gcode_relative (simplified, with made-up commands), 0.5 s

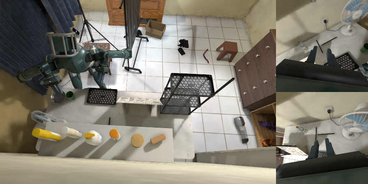R 474 -92 519, 63 11 -77, -11 -97 -23, 22. L 427 206 455, 69 -43 -58, -71 -56 -43, 32. Base. Camera 1057 317 1582, -37 13 -92, 29 96 2

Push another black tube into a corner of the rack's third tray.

T1 G91 G1 X31.5 Y12.2 Z-67.2 A7.1 B5.9 C-12.0 S22.5
T2 G91 G1 X34.9 Y-11.9 Z-58.5 A15.4 B-4.2 C-14.5 S32.5
